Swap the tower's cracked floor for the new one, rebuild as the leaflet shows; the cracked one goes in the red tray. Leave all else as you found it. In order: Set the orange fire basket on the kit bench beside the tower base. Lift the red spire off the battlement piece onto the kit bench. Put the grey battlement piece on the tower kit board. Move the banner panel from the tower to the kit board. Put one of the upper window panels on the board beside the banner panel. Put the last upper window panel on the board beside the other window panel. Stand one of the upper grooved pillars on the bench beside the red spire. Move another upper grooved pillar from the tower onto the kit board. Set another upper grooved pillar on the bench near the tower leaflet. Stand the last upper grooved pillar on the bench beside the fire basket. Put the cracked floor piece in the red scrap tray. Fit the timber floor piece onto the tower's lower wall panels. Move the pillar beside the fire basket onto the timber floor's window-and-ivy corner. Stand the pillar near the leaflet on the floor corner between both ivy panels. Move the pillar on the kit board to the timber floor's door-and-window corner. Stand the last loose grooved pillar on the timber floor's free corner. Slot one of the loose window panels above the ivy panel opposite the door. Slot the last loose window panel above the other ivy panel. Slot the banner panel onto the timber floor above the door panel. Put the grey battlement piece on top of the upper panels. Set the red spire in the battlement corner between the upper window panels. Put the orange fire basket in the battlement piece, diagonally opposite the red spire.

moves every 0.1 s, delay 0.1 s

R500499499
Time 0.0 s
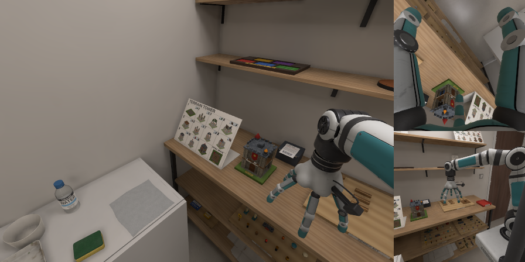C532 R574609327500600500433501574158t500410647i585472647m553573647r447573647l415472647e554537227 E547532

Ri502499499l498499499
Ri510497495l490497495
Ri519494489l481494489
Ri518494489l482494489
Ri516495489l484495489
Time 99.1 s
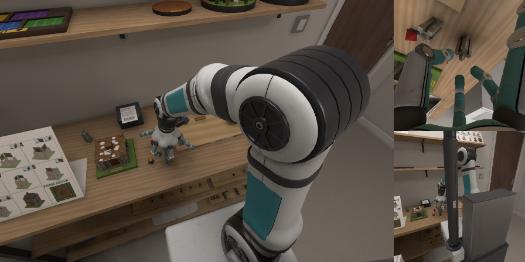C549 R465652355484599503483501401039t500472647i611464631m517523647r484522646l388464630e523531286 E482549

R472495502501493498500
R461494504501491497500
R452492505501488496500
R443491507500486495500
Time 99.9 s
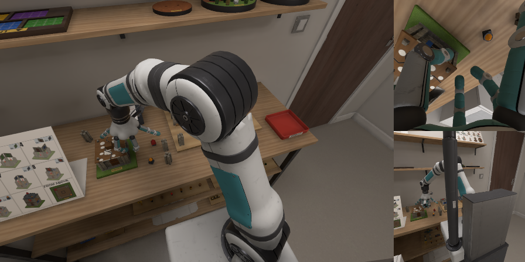C549 R425647360496600501517501402041t500472647i612464630m517523647r483523646l388464629e497543301 E482549

R458496504500489498500
R469499503500492498500
R479502502500495499500
R490502501
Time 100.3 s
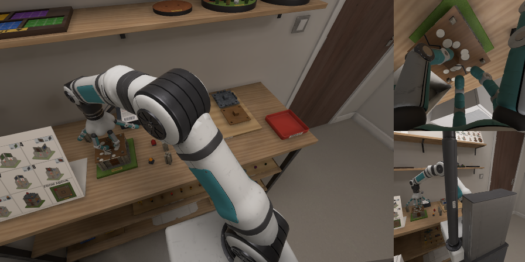C549 R408646362500600500532500405041t500472647i612464630m517523647r483523646l388464629e486551306 E482549

hold
hold
hold
R501506499
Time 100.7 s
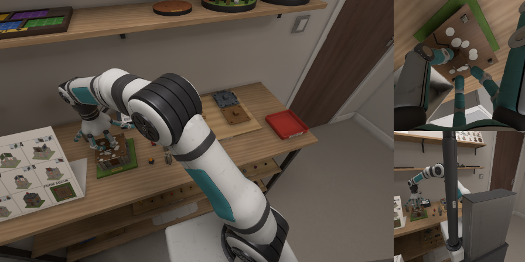C549 R406647362500600500533500405041t500472647i612464630m517523647r483523646l388464629e486552306 E482549

R501512499t500503500i501500499m499499500r500499500
R501512499t500506500m497496500r502496500
R501507499
Rt500506500i502499498m497496500r503496500
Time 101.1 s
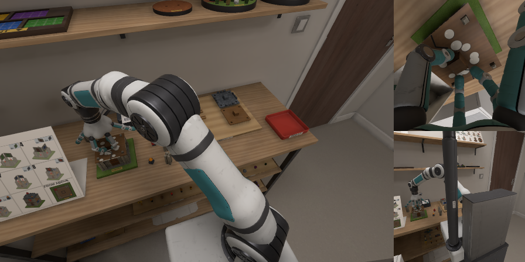C549 R406651362500600500533500405036t500475647i611464631m515521647r484522646l388464629e485553307 E482549

R501500499t500506500m497496500r503496500
Rt500506500m497496500
Rt500501499m499499499r501498500
Rt500504497i501500499m498497498r502498498l501500501
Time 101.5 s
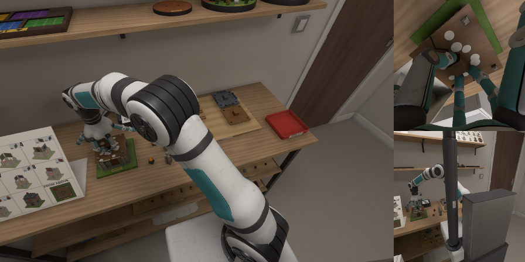C549 R406652362500600500533500405028t500480648i612464630m513518648r486519647l388464629e485553307 E482549

Rt500508495i497501502m496495496r503495497l505502505
R501498499t500508496i494502505l506502505
R501492499t500507497i493502506r502496498l506502505
R501487499i496501503m498495498l506502505
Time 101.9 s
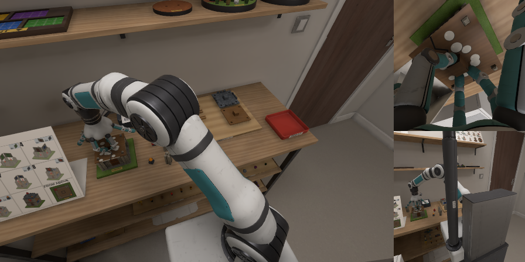C549 R406651361500600500533500405027t500480647i604466637m512518646r487518646l393465634e485553306 E482549

R502486499i498501502l506502505
R502488500
R503491500i497501502l506502504
R505493500
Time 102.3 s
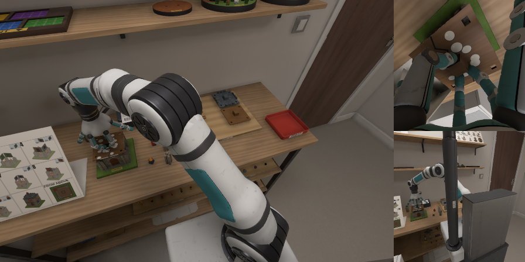C549 R406646362500600500533500405027t500480647i602467639m513518646r487518646l399467639e486551306 E482549

R509493501500501500500
R514494503500503500500i498501501m498494498l503501502
R521495504500504500500i498501501l504501502
R529495506500505500500
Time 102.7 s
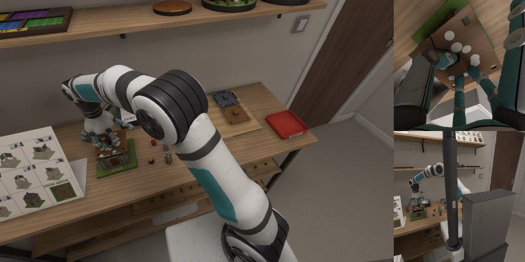C549 R414644363500600500528500404027t500480647i598468641m513518647r487518646l404469642e490549305 E482549

R539494508500507500500i497501502
R550495511500509500500i496501502l503501501
R559496513500512500500
R564497514500513500500
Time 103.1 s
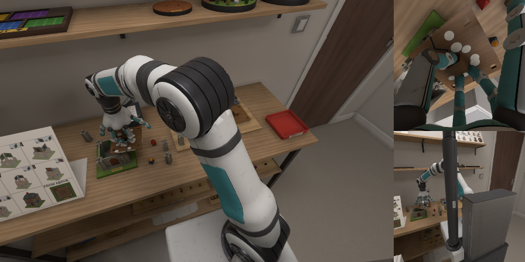C549 R432643367499600500516500401027t500480647i594470643m513518647r487518646l407470643e501542303 E482549

R566498515500514500500i498501501l501500501
R567499515500514499500
R566500514500514499500
R565501513500514499500
